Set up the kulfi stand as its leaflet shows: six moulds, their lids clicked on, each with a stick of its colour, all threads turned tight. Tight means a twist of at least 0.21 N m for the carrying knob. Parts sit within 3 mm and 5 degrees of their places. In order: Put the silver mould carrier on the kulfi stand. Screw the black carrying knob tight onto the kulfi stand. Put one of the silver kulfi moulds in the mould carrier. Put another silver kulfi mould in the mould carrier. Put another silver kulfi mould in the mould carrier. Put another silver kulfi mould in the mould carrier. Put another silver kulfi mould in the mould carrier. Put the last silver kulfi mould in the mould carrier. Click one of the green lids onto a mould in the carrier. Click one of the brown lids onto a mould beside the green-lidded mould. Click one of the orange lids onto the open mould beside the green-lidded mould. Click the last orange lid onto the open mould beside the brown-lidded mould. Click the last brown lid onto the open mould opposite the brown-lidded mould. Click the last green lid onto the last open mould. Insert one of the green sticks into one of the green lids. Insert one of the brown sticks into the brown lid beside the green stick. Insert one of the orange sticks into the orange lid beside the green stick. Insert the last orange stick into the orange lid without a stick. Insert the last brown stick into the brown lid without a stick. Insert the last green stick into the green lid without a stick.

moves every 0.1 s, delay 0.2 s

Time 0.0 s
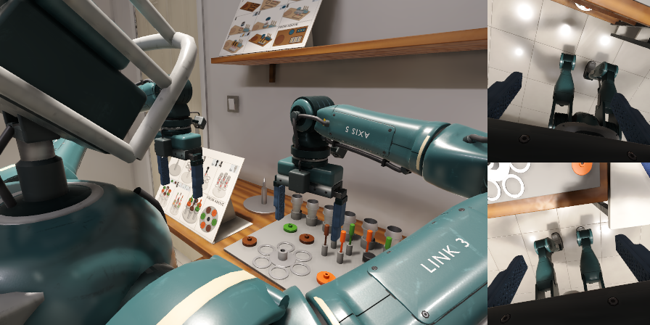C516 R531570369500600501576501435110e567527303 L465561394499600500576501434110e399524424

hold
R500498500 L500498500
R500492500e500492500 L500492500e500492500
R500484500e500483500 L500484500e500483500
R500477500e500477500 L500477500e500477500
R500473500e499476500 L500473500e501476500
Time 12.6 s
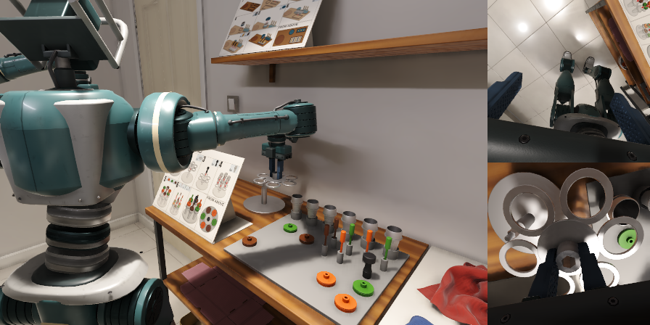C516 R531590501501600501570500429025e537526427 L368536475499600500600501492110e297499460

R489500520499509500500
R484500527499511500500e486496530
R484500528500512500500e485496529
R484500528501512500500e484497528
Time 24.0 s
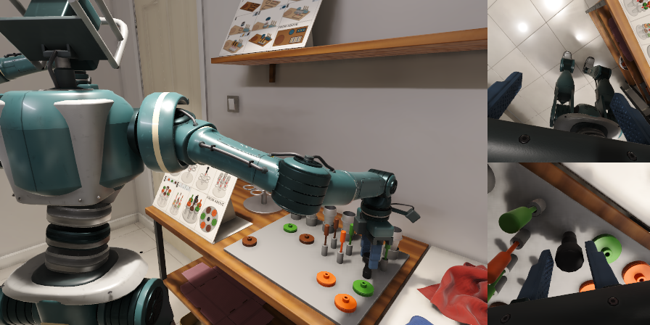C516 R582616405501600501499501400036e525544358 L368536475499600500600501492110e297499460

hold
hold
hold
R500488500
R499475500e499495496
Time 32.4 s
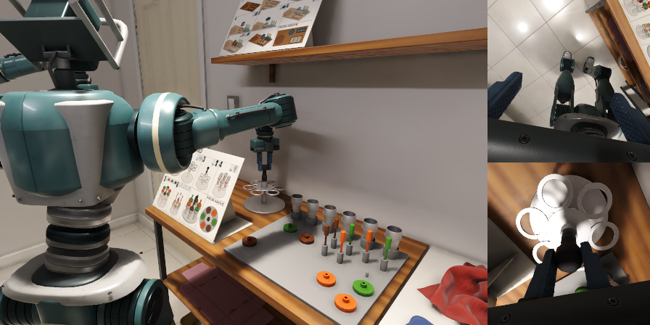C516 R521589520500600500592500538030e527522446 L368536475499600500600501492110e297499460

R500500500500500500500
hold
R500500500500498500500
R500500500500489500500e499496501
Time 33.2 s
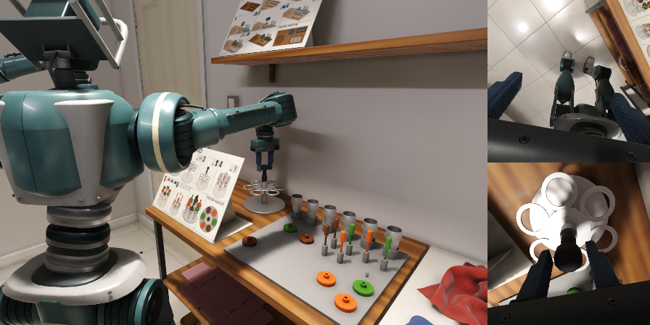C516 R521589520500600500585500553042e526521447 L368536475499600500600501492110e297499460

R500500500500444500500
R500500500500443500500
R500500500500444501500
R501500500500444501500e500499499
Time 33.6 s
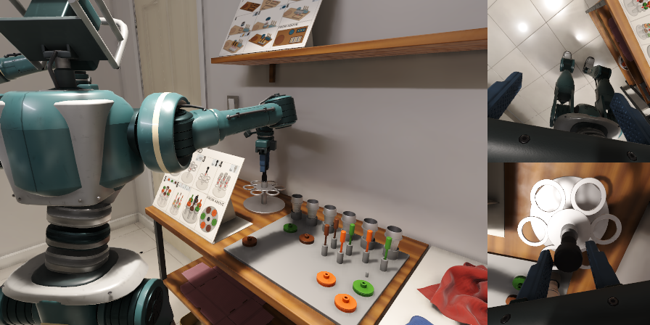C516 R521589520500600500525500597042e527523447 L368536475499600500600501492110e297499460

R501500500501444501500
R500500500501443500500
R499500500500443500500
R500500500500443500500
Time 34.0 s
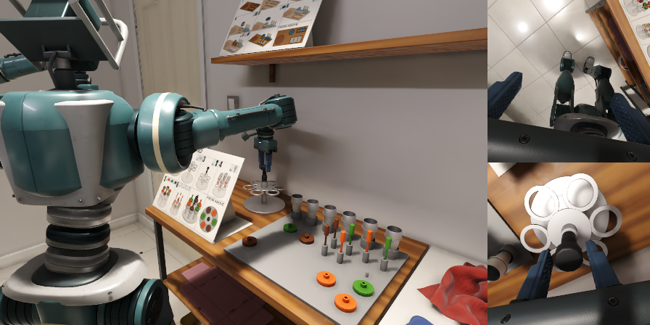C516 R521589520499600500446500584042e527523446 L368536475499600500600501492110e297499460

R500500500500444501500
R500500500500444501500
R500500500500444501500e500499499
R500500500500444500500
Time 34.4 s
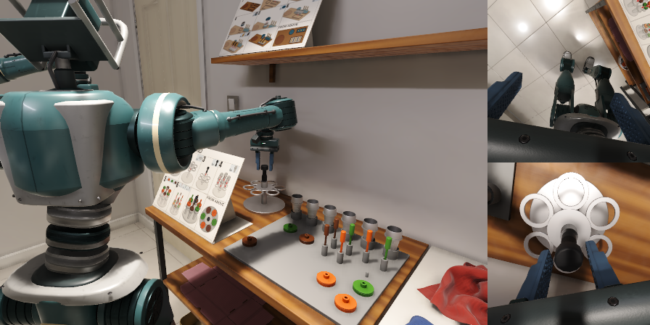C516 R521589520500600500401500517042e527524446 L368536475499600500600501492110e297499460

R500500500500443500500
R500500500500443501500
R501501500500444501500
R500500500500444501500
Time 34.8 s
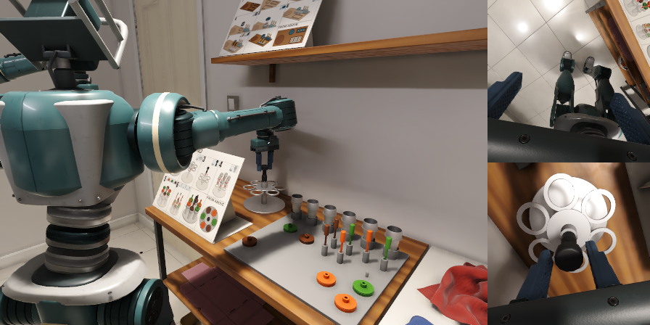C516 R521589521500600500421500439042e527525446 L368536475499600500600501492110e297499460

R500500500500444501500e500499499
R500500500500444501500
R500500500501444500500
R500500500501443500500
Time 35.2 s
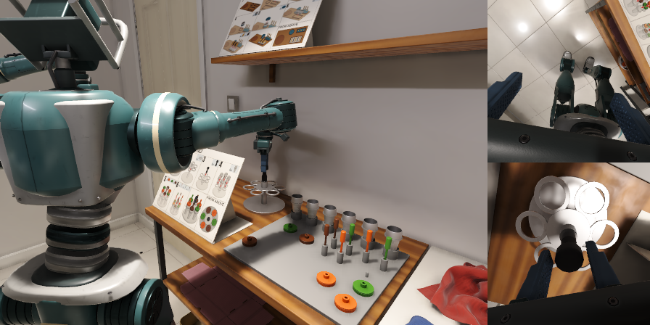C516 R521589520500600500490500400042e527526446 L368536475499600500600501492110e297499460

R500500500500443501500
R500500500500444501500
R500500500500446500500e499498502
R500500500500455500500
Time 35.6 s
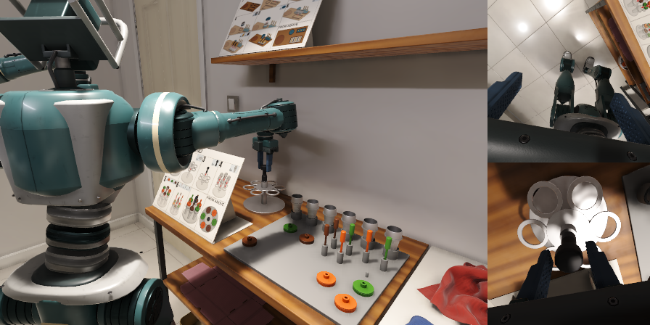C516 R521589520499600500566501425042e527526446 L368536475499600500600501492110e297499460

R499499500500467500500
R500500500500482500500
hold
hold
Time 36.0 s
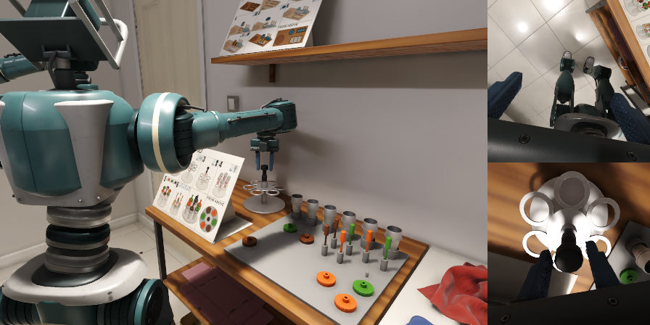C516 R521589520500600500598500481042e527526446 L368536475499600500600501492110e297499460

R500500500500500500460
R500500500500500500460
R500500500500500500460
hold
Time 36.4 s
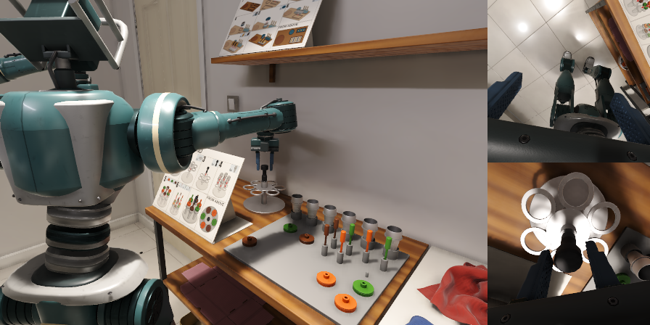C516 R521589520500600500599500487041e527526446 L368536475499600500600501492110e297499460

R500500500500502500500
R500501500500509500500
R500501500500518500500
R500501500500534500500
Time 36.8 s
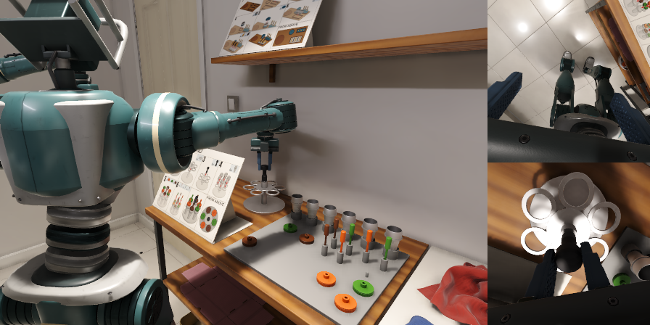C516 R521589520500600500599500486030e527526446 L368536475499600500600501492110e297499460

R500501500500549500500
R500501500500556499500
R500501500500557499500e499496502
R500501500499557499500
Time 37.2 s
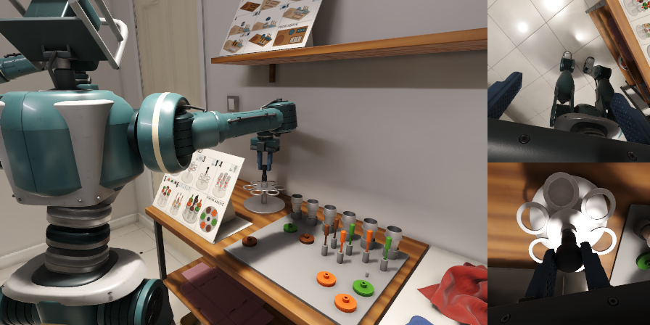C516 R521589520499600500582501443030e527526446 L368536475499600500600501492110e297499460

R500501500499557499500
R500501500499557499500
R500501500499557499500
R500501500499557500500
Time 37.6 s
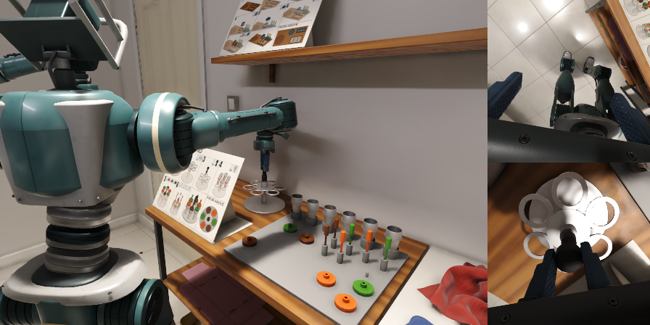C516 R521589520500600501513501401030e527525446 L368536474499600500600501492110e297499460

R500501500499557500500
R500501500499557500500e498495503
R500501500499557500500
R500501501499557500500
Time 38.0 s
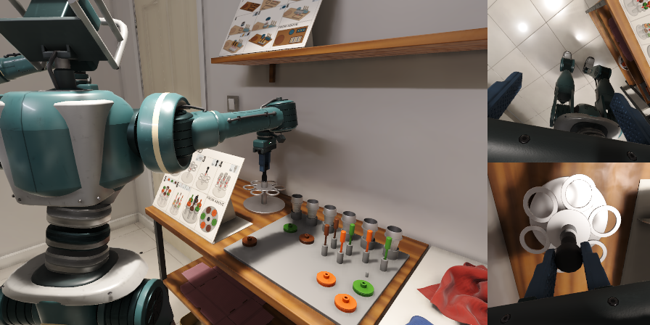C516 R521589520500600501436501423030e527525446 L368536475499600500600501492110e297499460

R500501501500557500500
R500501501500557500500
R500501501500557500500
R500501501500558499500
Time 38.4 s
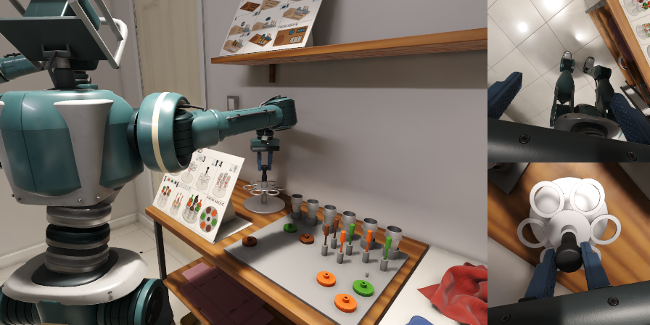C516 R521589520500600500400500495030e527524446 L368536474499600500600501492110e297499460

R500501501500558499500
R501501501500557499500e499497501
R501501501500557499500
R501500500499557499500
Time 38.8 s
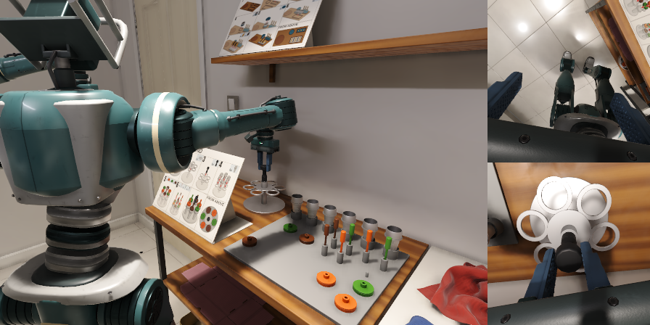C516 R521589520499600500430499571030e527524446 L368536474499600500600501492110e297499460

R501500500499557499500
R501500500499557499500
R501500500499557499500e498495502
R501500500499557499500
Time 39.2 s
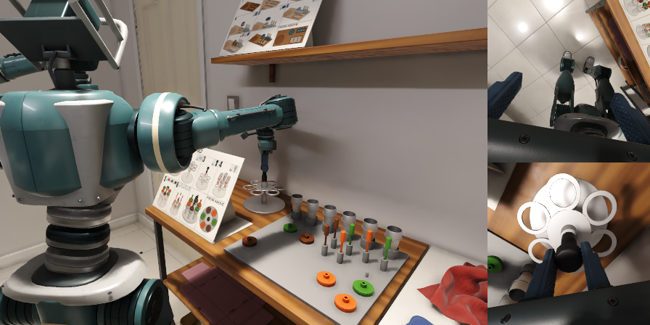C516 R521589520499600501505499600030e527523446 L368536475499600500600501492110e297499460

R501500500499555500500
R501500500499546500500
R501500500499534500500
R500500500499518500500
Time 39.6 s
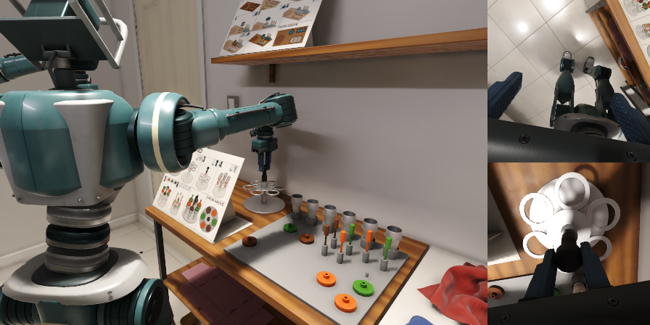C516 R521589520500600501576500565030e527522446 L368536475499600500600501492110e297499460

hold
R500500500500501500500
hold
hold
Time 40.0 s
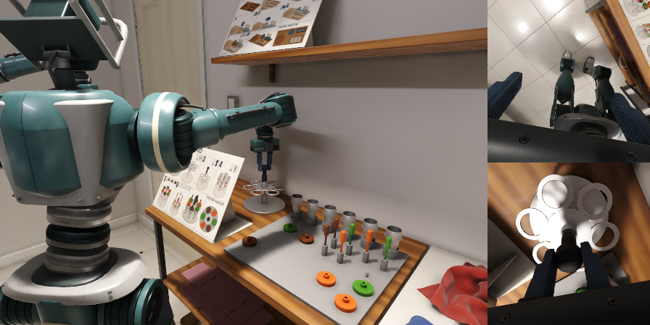C516 R521589520500600500593500538030e526522447 L368536475499600500600501492110e297499460

R501500500500500500512
hold
hold
hold
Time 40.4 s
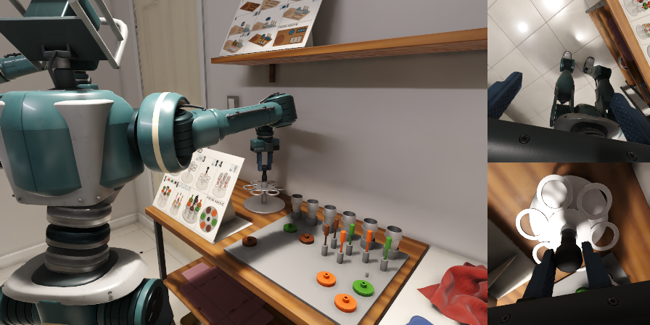C516 R521589520500600500593500537037e526522446 L368536475499600500600501492110e297499460

R499500500500498501500
R499500500500488501500
R500500500500476500500
R500500500500462500500
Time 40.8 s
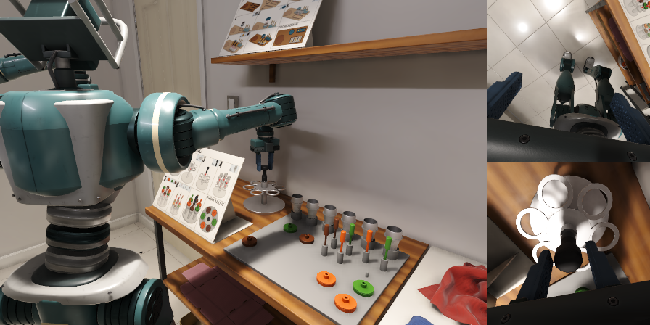C516 R521589520499600500592500540042e527522446 L368536475499600500600501492110e297499460

R500500500500450500500
R500500500500445500500e500499499
R500500500500444500500
R500500500500444501500
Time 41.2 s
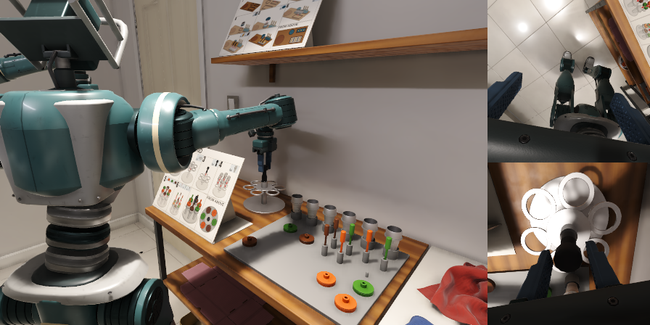C516 R521589520500600500553500585042e527523446 L368536475499600500600501492110e297499460

R500500500500443501500
R500500500500443501500
R500500500500444500500
R500500500501444500500e500498501
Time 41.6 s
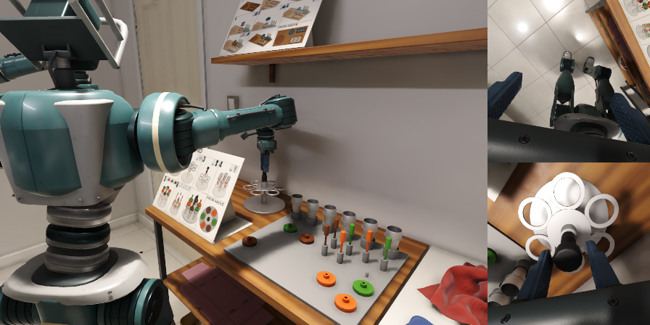C516 R521589521499600500474500596042e527523446 L368536475499600500600501492110e297499460

R500500500501444501500
R500500500500443501500
R501501499500443500500
R500500500500444500500
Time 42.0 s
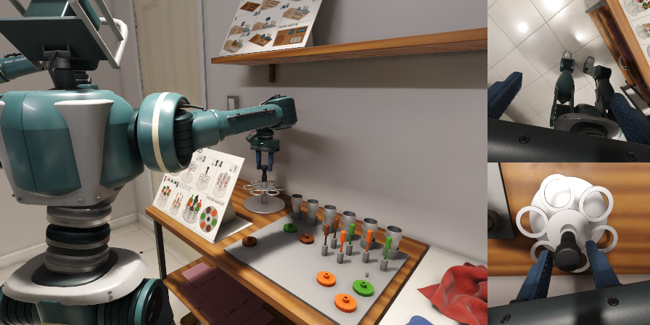C516 R521589520499600500412499547042e527523446 L368536475499600500600501492110e297499460

R500500500500444500500
R500500501500443501500
R500500500500444501500
R500500500500444501500e500499499
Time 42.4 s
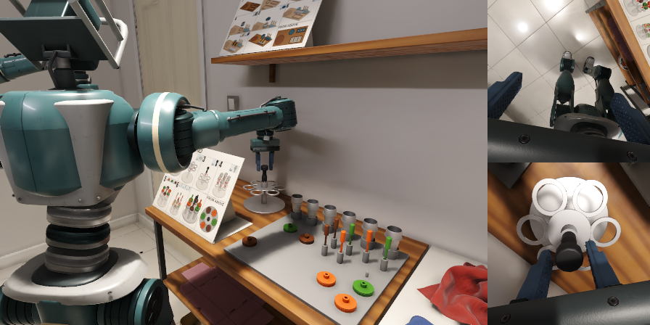C516 R521589520500600500406500467042e527525446 L368536475499600500600501492110e297499460

R500500500500444501500
R500500500500444501500
R500500500500444500500
R500500500501443500500
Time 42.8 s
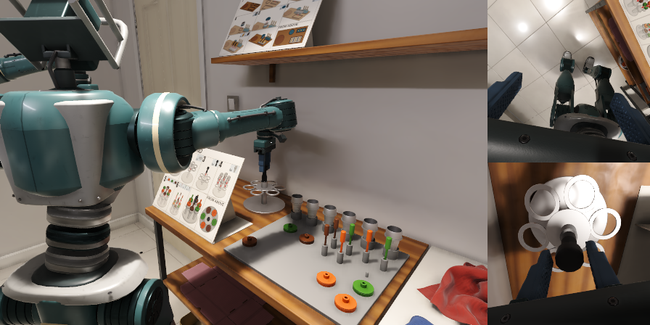C516 R521589520499600500460500408042e527525446 L368536475499600500600501492110e297499460

R500500500501443501500
R500500500500444501500e500499499
R500500500500444500500
R499500500500443500500
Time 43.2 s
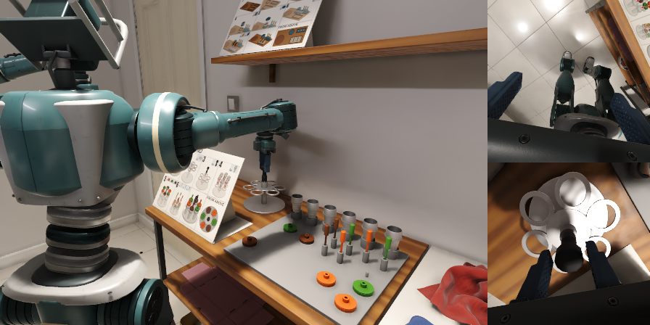C516 R521589520499600501540501408042e527526446 L368536475499600500600501492110e297499460

R500500500500445500500
R500500500500455501500
R501500500500468500500
R500500500500483500500
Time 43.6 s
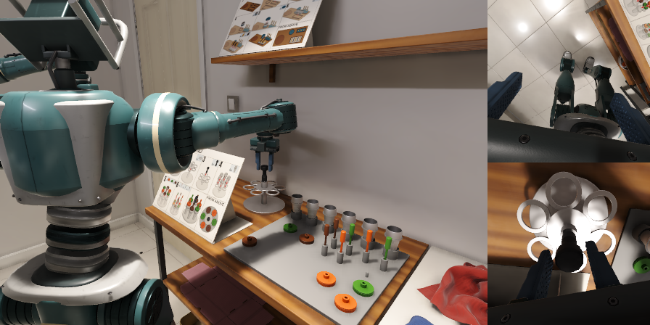C516 R521589521500600500594500465042e527526446 L368536475499600500600501492110e297499460

R500500500500494500500
hold
R500500500500500500460
R500500500500500500460
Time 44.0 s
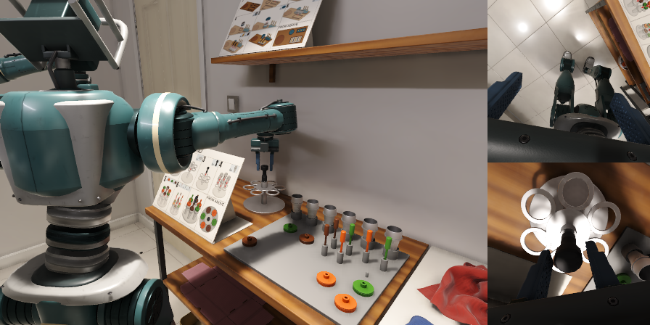C516 R521589520500600500599500486042e527527446 L368536475499600500600501492110e297499460

R500500500500500500460
R500500500500500500467
hold
hold
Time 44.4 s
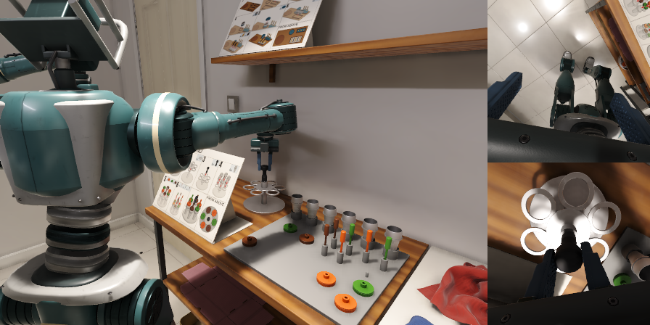C516 R521589520500600500599500486030e527527446 L368536475499600500600501492110e297499460

R500500500500501500500
R500500500500508500500
R500501500500518500500
R500501500500535500500e499495502
R500501500500549499500
R500501500499555499500
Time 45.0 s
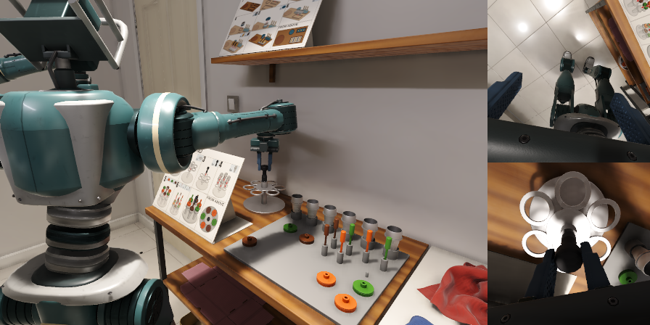C516 R521589520500600500597500474030e527527446 L368536475499600500600501492110e297499460

R500501500499557500500
R500501500499557499500
R500501500499557499500
R500501500499557499500
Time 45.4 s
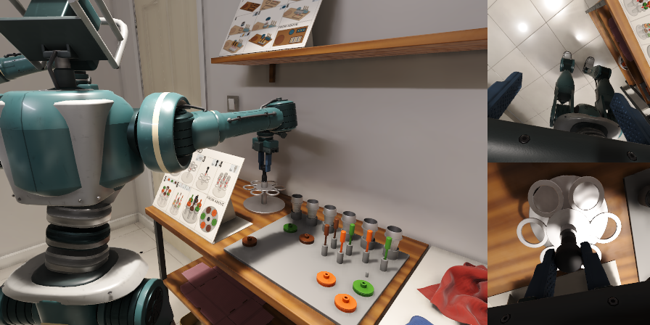C516 R521589520499600500552501415030e527526446 L368536475499600500600501492110e297499460

R500501500499557499500
R500501500499557499500e498495502
R500500500499557500500
R500500500499557500500
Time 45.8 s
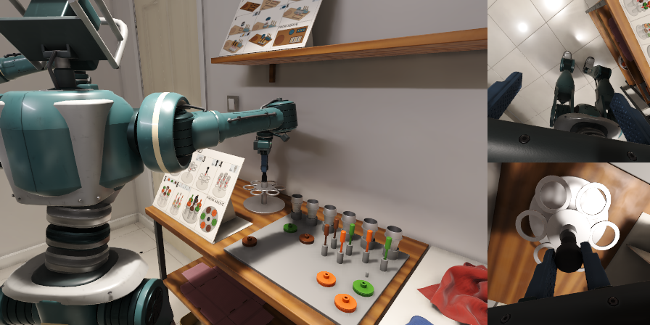C516 R521589520500600501472501404030e527526446 L368536475499600500600501492110e297499460

R500500500499557500500
R500500500500557500500
R500500501500557500500
R500500501500557500500
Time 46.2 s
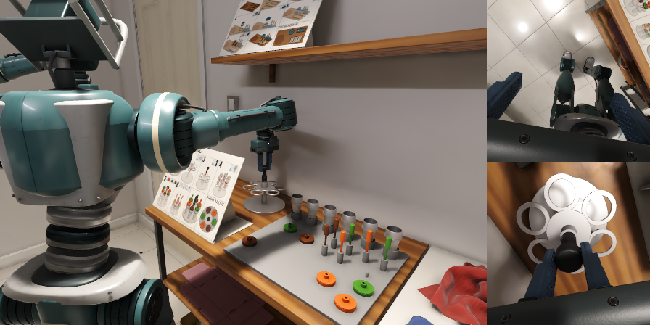C516 R521589520500600500410500456030e527525446 L368536475499600500600501492110e297499460

R500500501500557499500
R500500501500557499500e499497501
R500500500500557499500
R501500500500558499500
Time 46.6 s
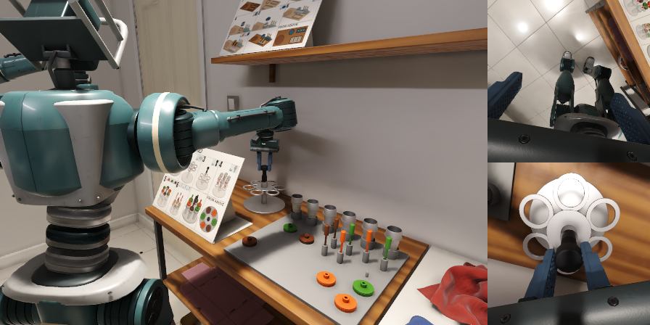C516 R521589520499600500407499536030e527525446 L368536475499600500600501492110e297499460

R501500500499557499500
R501500500499557499500e498495502
R501500500499557499500
R501500500499557499500
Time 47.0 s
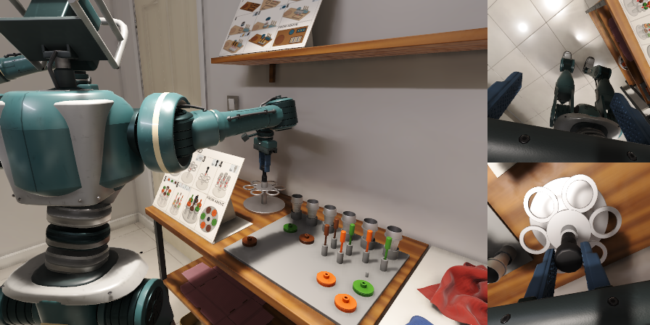C516 R521589520499600501464499593030e527524446 L368536475499600500600501492110e297499460

R501500500499557499500
R501500500499557500500
R500500500499556500500
R500500500499546500500
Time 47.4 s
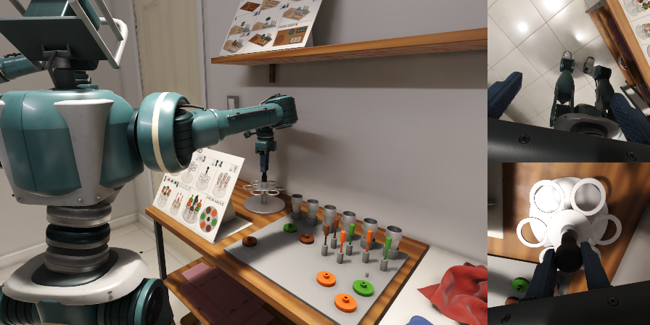C516 R521589520500600501545499590030e527523446 L368536475499600500600501492110e297499460

R500500500499533500500
R500500500499518500500e498497502
hold
hold
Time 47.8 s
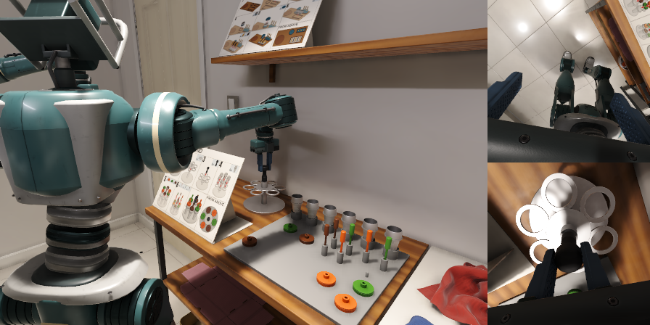C516 R521589520500600501590500543030e527523446 L368536475499600500600501492110e297499460

hold
R500500500500500501512
hold
hold
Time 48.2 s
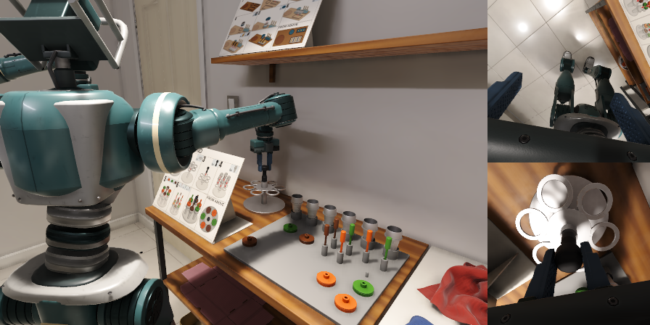C516 R521589520500600500593500538030e526522447 L368536475499600500600501492110e297499460

R500500500
R500500500500494500500
R500500500500483500500
R500500500500469500500
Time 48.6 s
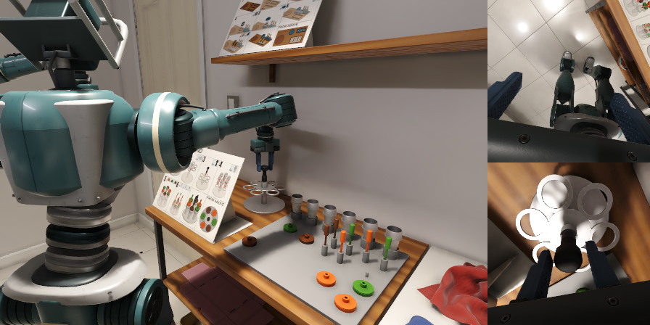C516 R521589521499600500592500538042e526522447 L368536475499600500600501492110e297499460

R500500500500455500500
R500500500500447500500
R500500500500444501500
R500500500500443501500e500499499
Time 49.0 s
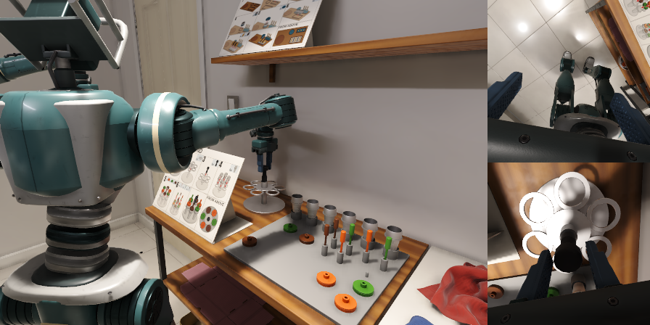C516 R521589521500600500561500579042e527523447 L368536475499600500600501492110e297499460

R500500500500443500500
R500500500500443500500
R500500500500444501500
R500500500500444501500
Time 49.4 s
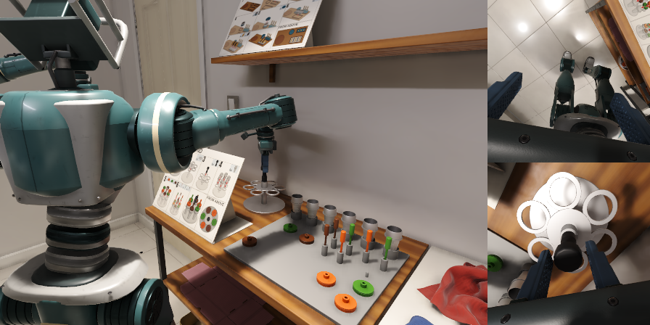C516 R521589521500600500484500599042e527523447 L368536475499600500600501492110e297499460

R500500500501444500500
R500500500501444500500
R500500500500444501500e500499499
R500500500500443501500
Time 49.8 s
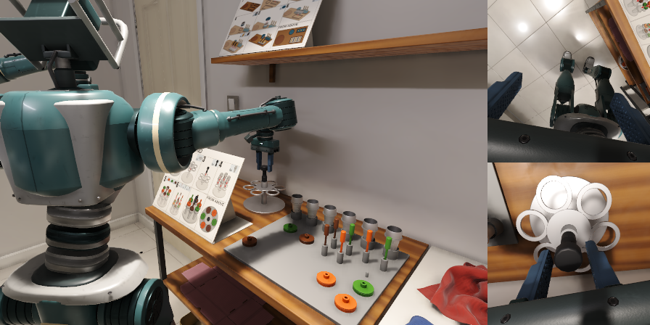C516 R521589520500600500417500555042e527524446 L368536475499600500600501492110e297499460

R500500500500443501500
R500500500500444500500
R500500500500444500500
R500500500500443501500
